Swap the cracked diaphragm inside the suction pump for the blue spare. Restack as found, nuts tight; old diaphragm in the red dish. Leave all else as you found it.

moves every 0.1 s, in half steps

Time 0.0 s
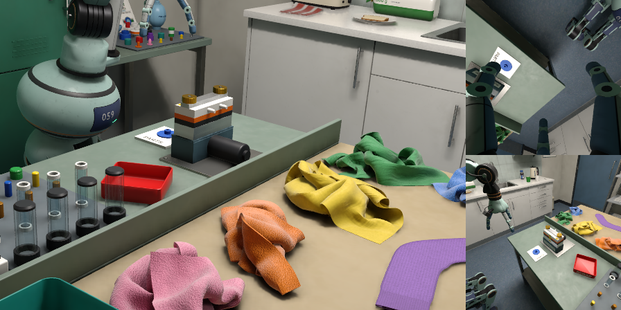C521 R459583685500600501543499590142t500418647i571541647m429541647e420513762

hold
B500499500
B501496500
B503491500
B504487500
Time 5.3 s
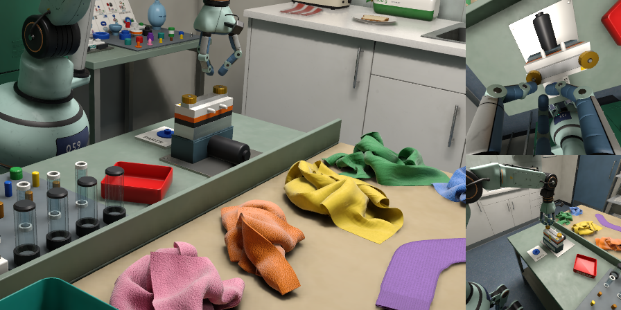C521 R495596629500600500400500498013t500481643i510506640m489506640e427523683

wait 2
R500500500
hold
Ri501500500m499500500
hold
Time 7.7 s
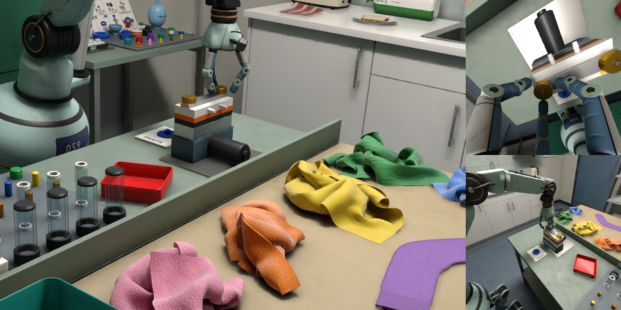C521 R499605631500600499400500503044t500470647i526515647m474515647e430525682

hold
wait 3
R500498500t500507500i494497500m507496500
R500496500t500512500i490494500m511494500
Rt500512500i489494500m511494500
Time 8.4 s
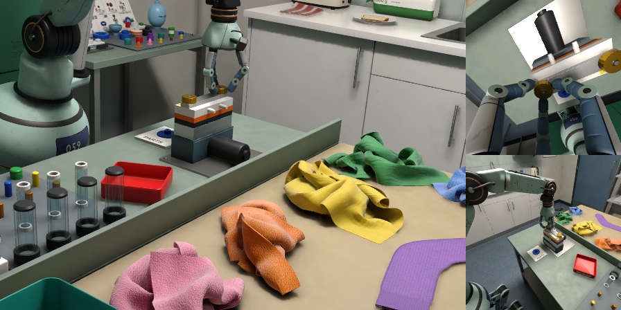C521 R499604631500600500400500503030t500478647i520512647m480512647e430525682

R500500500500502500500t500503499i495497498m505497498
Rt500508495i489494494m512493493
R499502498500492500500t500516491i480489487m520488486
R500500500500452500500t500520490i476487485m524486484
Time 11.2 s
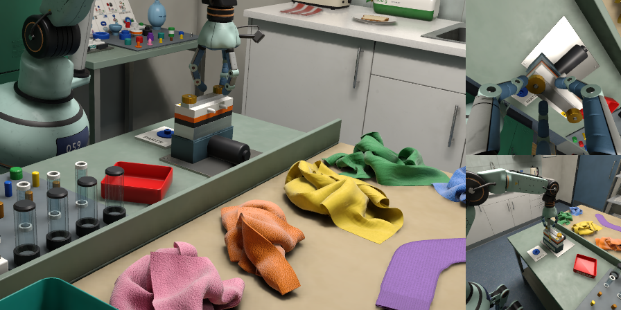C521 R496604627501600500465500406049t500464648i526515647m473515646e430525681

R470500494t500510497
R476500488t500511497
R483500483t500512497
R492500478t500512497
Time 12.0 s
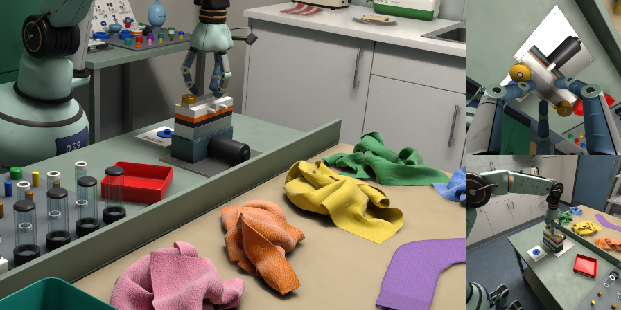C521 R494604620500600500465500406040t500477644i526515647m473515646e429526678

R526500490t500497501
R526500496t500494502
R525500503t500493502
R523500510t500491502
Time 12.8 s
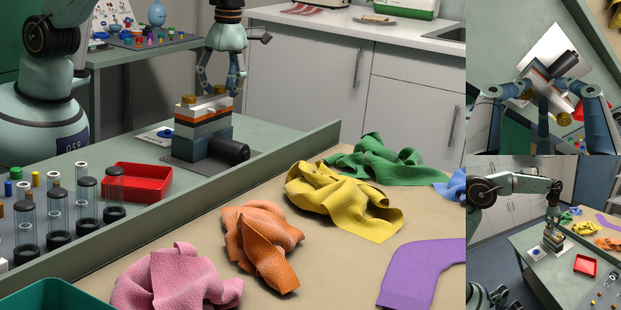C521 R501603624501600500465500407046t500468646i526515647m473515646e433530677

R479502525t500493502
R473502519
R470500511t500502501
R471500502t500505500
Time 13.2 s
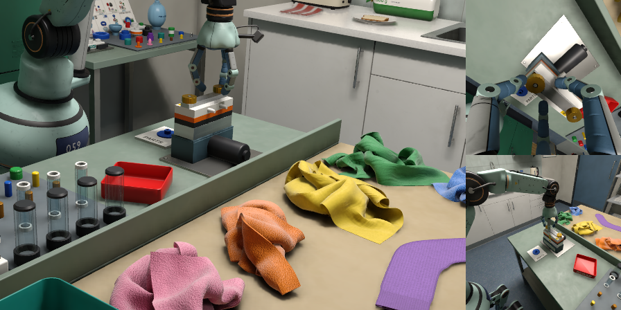C521 R496604627501600500465500406051t500461648i526515647m473515646e429525681

R473500497t500507499
R477500490t500508498
R483500483t500509498
R490498478t500510498
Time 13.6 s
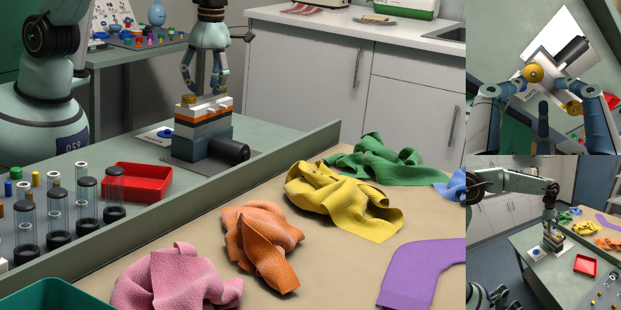C521 R491604625500600500465500406049t500464648i526515647m473515646e427524681

R499498475t500511498
R510500475t500510497
R521500477
R530500482
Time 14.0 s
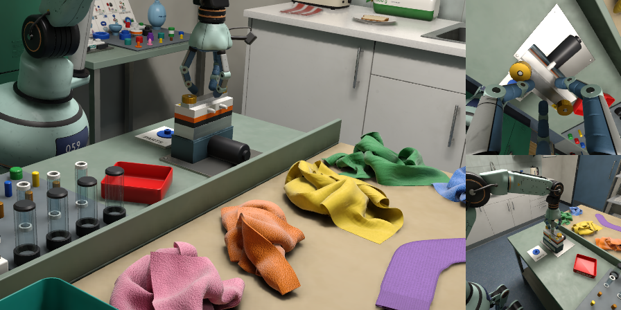C521 R493603620500600500466500406041t500476645i526515647m473515646e429526678

R530500489
R526500496t500497501
R527500503t500495502
R523500510t500493502
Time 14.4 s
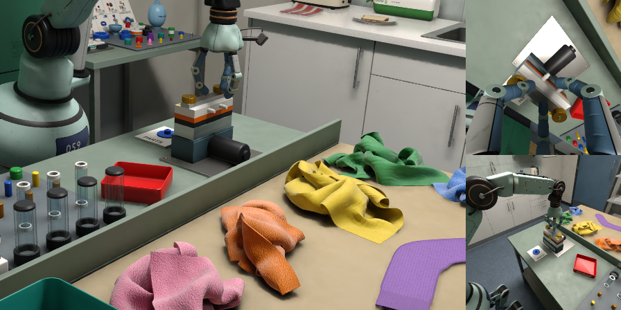C521 R499603620500600500465500406041t500476645i526515647m473515646e433530676

R516500515t500492503
R508500521t500492502
R500500523t500492503
R490500525t500491502
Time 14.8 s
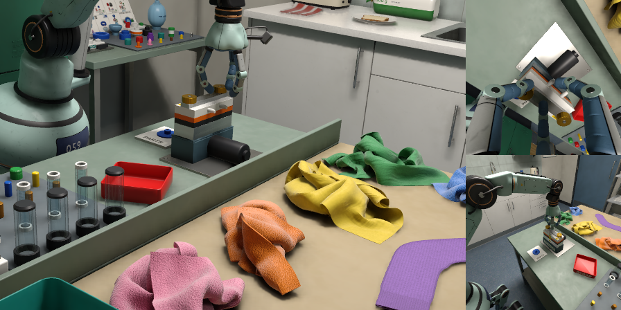C521 R502603623501600500465500407043t500473646i526515647m473515646e433530677

R479500525t500491502
R469502520t500494501
R468502512
R469500503t500503500
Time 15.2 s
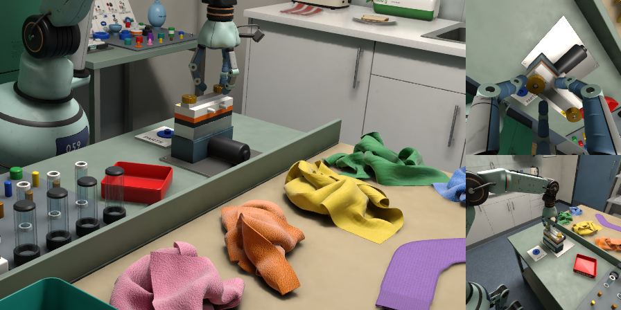C521 R496603627501600500465500406050t500462648i526515647m473515646e430525681

R471500496t500505499
R474500488t500507499
R481500484t500509499
R490500478t500510498
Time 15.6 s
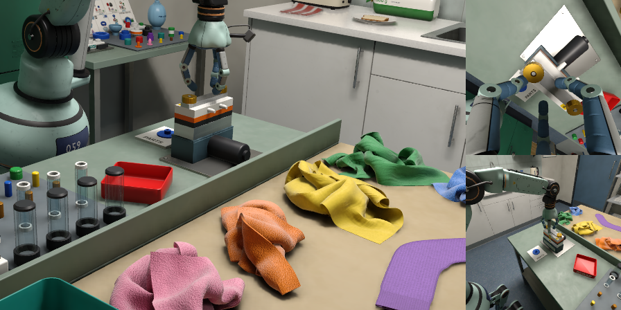C521 R491603625500600500465500406048t500464648i526515647m473515646e427523681

R499500475t500510498
R510500475t500508498
R521500477t500507498
R532500482
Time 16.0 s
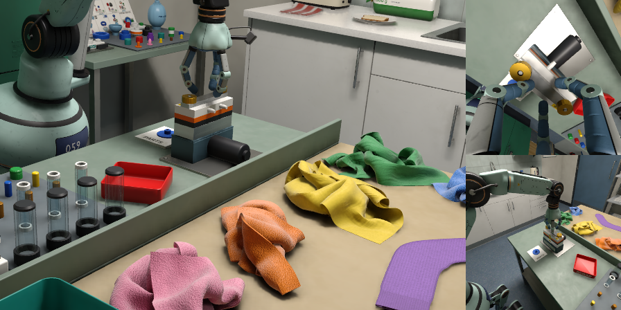C521 R493603620500600500466500406041t500476645i526515647m473515646e429526678

R530498489
R526498496t500496501
R525500503t500495501
R523500510t500493502
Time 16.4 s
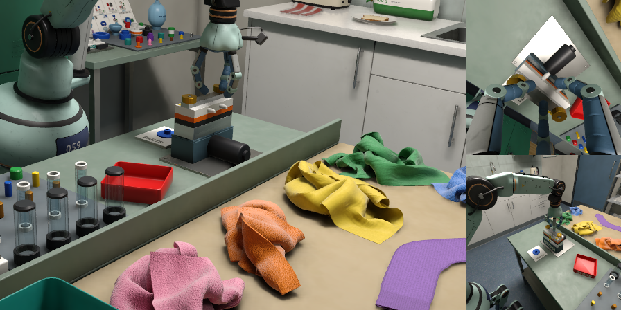C521 R499603620500600500465500406040t500477644i526515647m473515646e433530676

R519500516t500492502
R510500520t500491503
R500500523t500491503
R490502525t500490503
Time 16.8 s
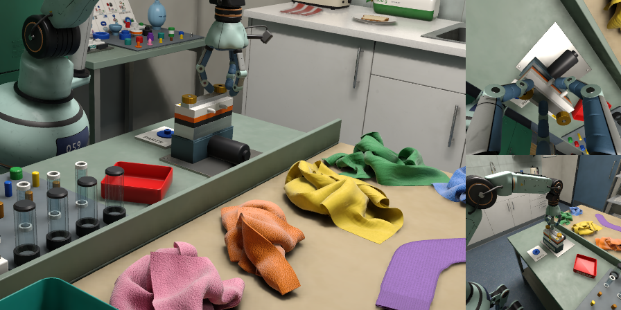C521 R502603623501600500465500406043t500473646i526515647m473515646e433530677

R479502525t500490502
R469504520
R468500512
R471500502t500503500
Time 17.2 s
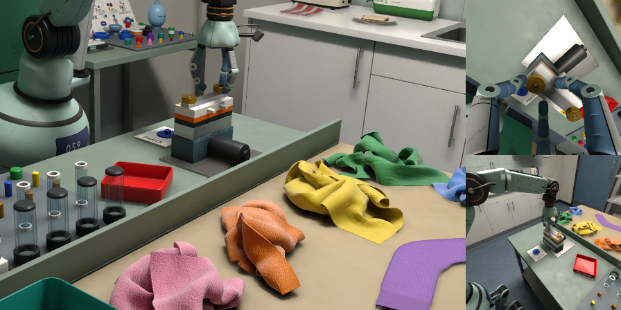C521 R497603627501600500465500406050t500462648i526515647m473515646e430525681

R473500495t500505499
R477500490t500507499
R481500484t500509498
R490500480t500510498
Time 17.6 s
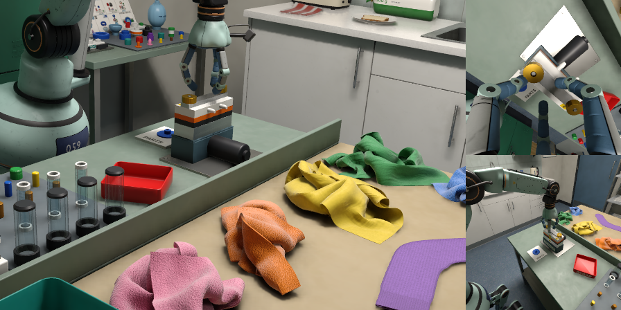C521 R491603625500600500465500406049t500464648i526515647m473515646e427523681

R499500475t500511498
R510500475t500510498
R519500476t500509498
hold
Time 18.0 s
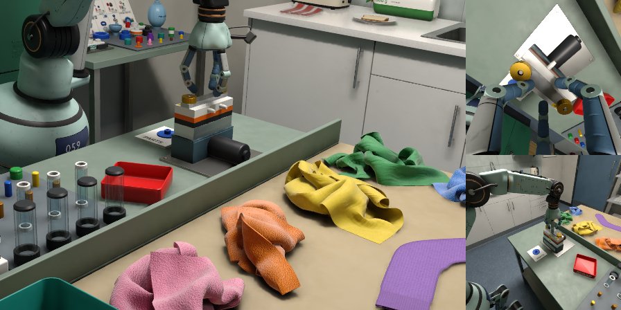C521 R493603620500600500466500406041t500476645i526515647m473515646e429526678

Rt500499500
hold
Rt500496501
R504500499t500495501
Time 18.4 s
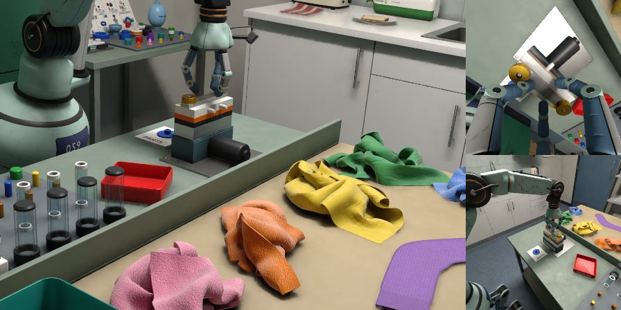C521 R493603620500600500465500406041t500476645i526515647m473515646e429526678

R513500495t500493502
R523500493t500493502
R529500498t500492502
R529502504t500491502
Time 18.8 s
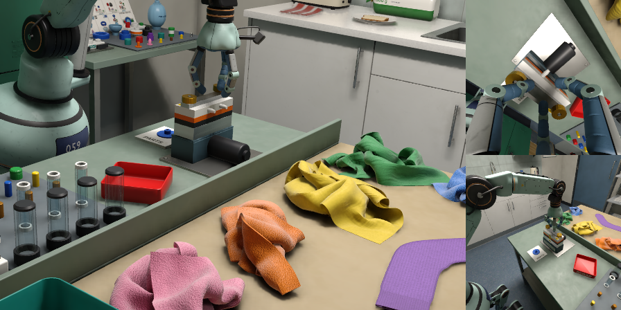C521 R497603619500600500465500406041t500475645i526515647m473515646e432529676

R524502512t500490502
R518502519t500489502
R508500522t500490503
R498500524t500491502
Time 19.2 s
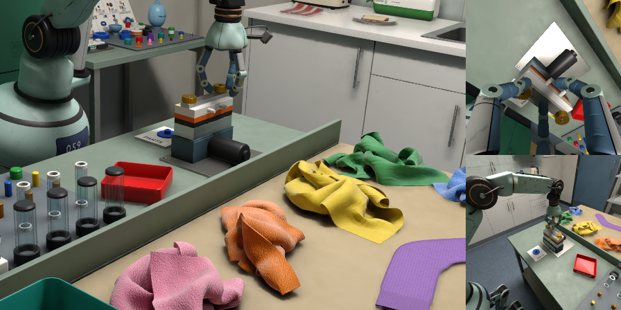C521 R501603622501600500465500406045t500469646i526515647m473515646e434530677

R490500525t500493502
R481502522t500496501
R474500516t500500501
R472500511t500503500
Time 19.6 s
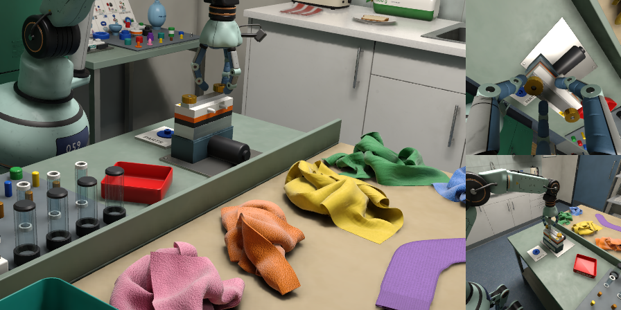C521 R498603627501600500465500406051t500461649i526515647m473515646e430526680

R474500504t500506499
R477498500t500508498
R489500511t500509498
R508500522t500509498
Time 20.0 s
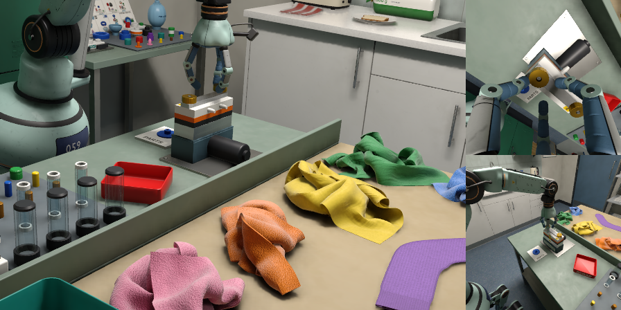C521 R494603629501600500465500406046t500468647i526515647m473515646e427523682

R525500521t500507498
R533500509500508500500t500501499
R523500500500544500500t500499500
R508500499502584499500
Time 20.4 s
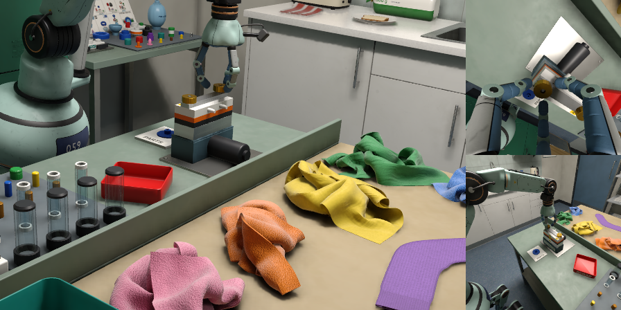C521 R499603631500600500444500417044t500471646i526515647m473515646e430525682

R500500500502604499500
R498500501500606500500
R500500500499606498500
R500498500499606498500t500504500i496497500m504497500
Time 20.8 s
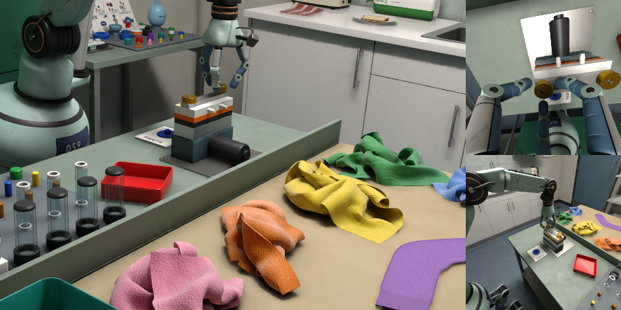C521 R499603631500600500402500483044t500470646i526515647m473515646e430525682

R500498500500606500500m509495500
R500500500502600499500t500504500i495497500
R500502500502560499500t500504500i495498500m504498500
R500504500500522500500t500504500i495498500m503499500
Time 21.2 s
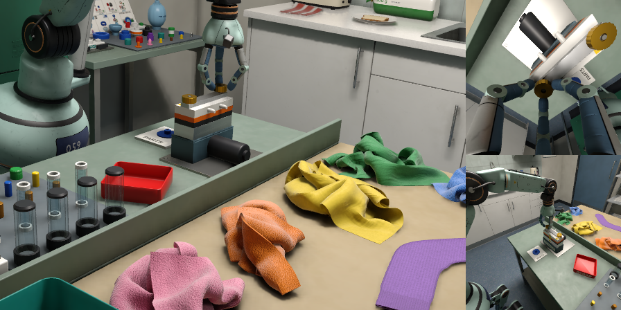C521 R499603631500600500408500539031t500476646i520512647m480512647e430525682

Rt500504500i497498500m499500500
R500502500500492500500t500501499i497498498m504497498
R500500500500454500500t500506497i489494495m511493495
R500500500498416501500t500512494i482490490m519489490
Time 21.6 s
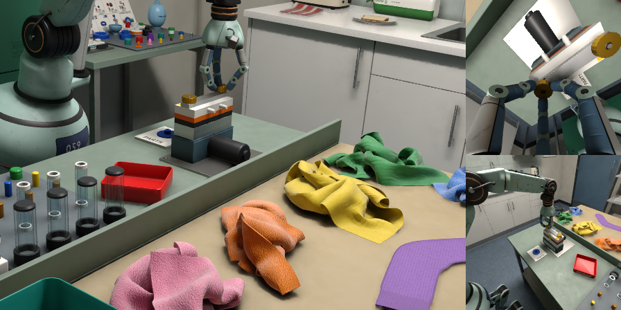C521 R499603631500600500401500517027t500478645i518512646m481510646e430525682

R502500499498400501500t500514494i481488489m521490489
R502498499500398500500
R500498500500394500500i483488490
R500498500500396500500i483487490
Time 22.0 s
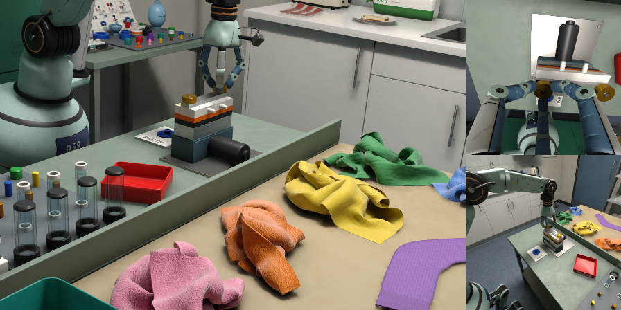C521 R499603631500600500418500443026t500479645i517511646m482510646e430525682

R500500500498396501500
R502500499498396501500
R502498499501394502500
R502500499501394502500
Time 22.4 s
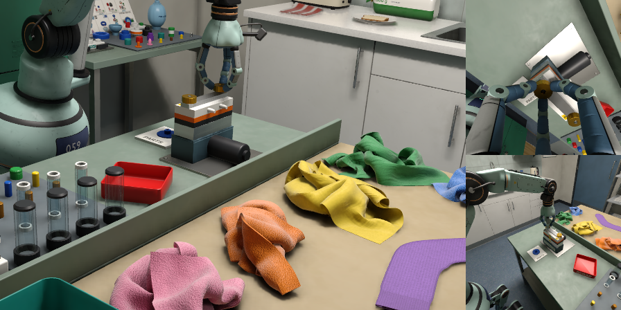C521 R499603631500600500473500404025t500479645i517511646m482510646e430525682

R500500500500394500500m521492490
R500498500500394500500
R500500500498394501500
R500500500498396501500
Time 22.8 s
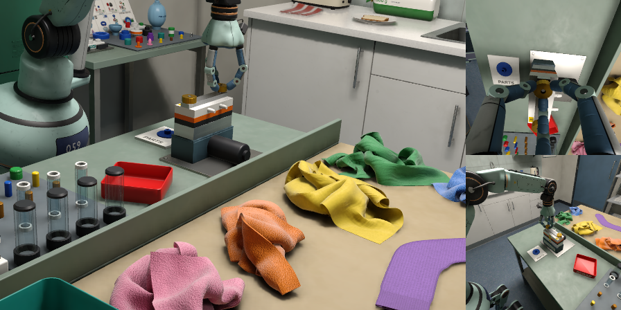C521 R499603631500600500558500419025t500479645i518510646m482510646e430525682

R500500500500396500500
R502500499501394502500
R500500500498394501500
R500500500498396501500
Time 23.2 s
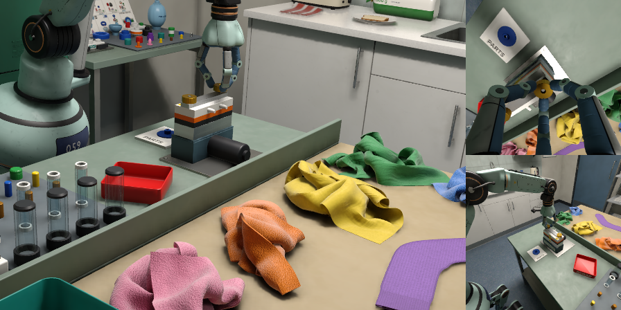C521 R499603631501600500599499484025t500479645i519510646m483510646e430525682

R500500500501396502500
R500500500501394502500
R500500500498396501500
R500500500498396501500
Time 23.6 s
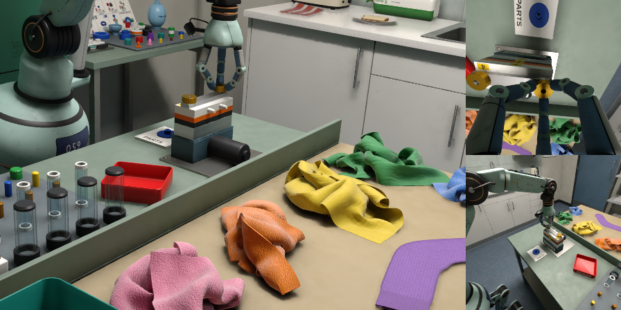C521 R499603631500600500581500559025t500479645i519510646m483511646e430525682

R500500500500398500500
R500500500500396500500
R500500500498396501500
R500500500498396501500
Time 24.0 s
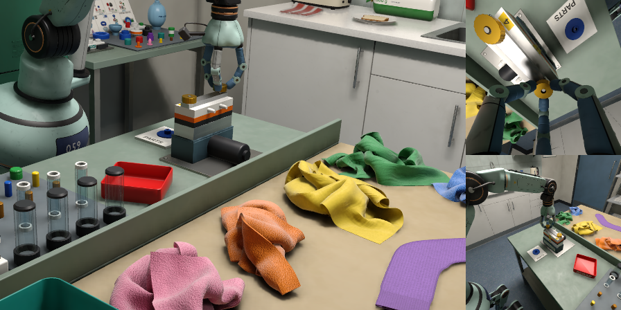C521 R499603631500600500515500599025t500479645i519510646m483511646e430525682

R500500500498396501500
R500500500498398501500
R500498500501424502500i481490489m518490489
R499496498501448502500
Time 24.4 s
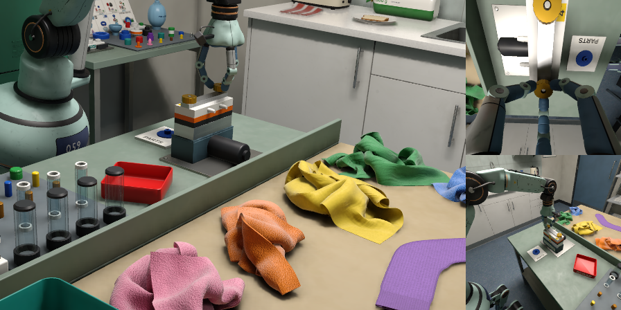C521 R499603631500600500452500588025t500479645i519510646m483510646e430525682

R499496498500462500500
R500496500499466498500
R500498500500480500500
R500498500500494500500t500508497i487493494m513494494
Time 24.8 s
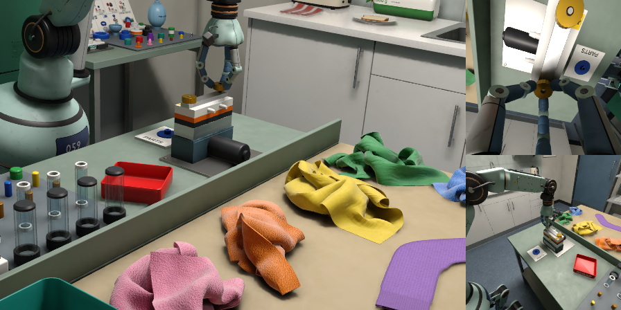C521 R499602631500600500436500576025t500479645i519510646m483510646e430525682

hold
hold
R499488498
R501478502500504500500
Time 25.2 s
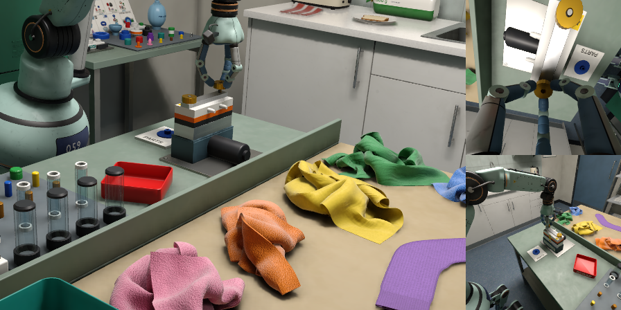C521 R499601631501600500436500577026t500479646i519510646m483510646e430525682

R504476511500520500500
R510486526500540500500
R521504545500570500500t500509496i486492493m514494493
R528524562500596500500t500511495i484491491m516492492
